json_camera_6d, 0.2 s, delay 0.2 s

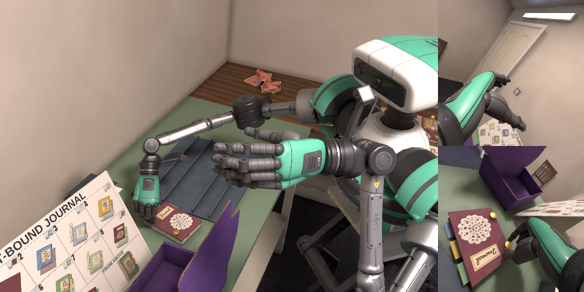R -205 221 1322, -8 83 55, 5 56 -83, 7, tips 15 31 124, 15 63 126, 6 44 74, -10 41 66, -22 40 60. L 29 -8 675, -90 -20 39, 44 -28 86, 96, tips 15 12 123, 21 -106 124, 4 -106 125, -13 -107 122, -28 -104 102. Base. Camera 979, 6 -83 -56
{"right": {"position": [-0.205, 0.221, 1.322], "rotation": [0.996, 0.038, 0.080, 0.045, 0.556, -0.830], "gripper": 0.007, "thumb": [0.015, 0.031, 0.124], "index": [0.015, 0.063, 0.126], "middle": [0.006, 0.044, 0.074], "ring": [-0.010, 0.041, 0.066], "little": [-0.022, 0.040, 0.060]}, "left": {"position": [0.029, -0.008, 0.675], "rotation": [0.063, -0.940, -0.336, 0.438, -0.277, 0.856], "gripper": 0.096, "thumb": [0.015, 0.012, 0.123], "index": [0.021, -0.106, 0.124], "middle": [0.004, -0.106, 0.125], "ring": [-0.013, -0.107, 0.122], "little": [-0.028, -0.104, 0.102]}, "base": [0.000, 0.000, 0.000]}

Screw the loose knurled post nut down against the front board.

{"right": {"position": [-0.205, 0.223, 1.324], "rotation": [0.994, 0.108, -0.023, -0.079, 0.549, -0.832], "gripper": 0.000, "thumb": [0.016, 0.042, 0.120], "index": [0.017, 0.049, 0.121], "middle": [0.006, 0.044, 0.071], "ring": [-0.010, 0.041, 0.063], "little": [-0.021, 0.040, 0.058]}, "left": {"position": [0.029, -0.008, 0.675], "rotation": [0.063, -0.940, -0.336, 0.438, -0.276, 0.856], "gripper": 0.096, "thumb": [0.015, 0.012, 0.123], "index": [0.021, -0.106, 0.124], "middle": [0.004, -0.106, 0.125], "ring": [-0.013, -0.107, 0.122], "little": [-0.028, -0.104, 0.102]}, "base": [0.000, 0.000, 0.000]}
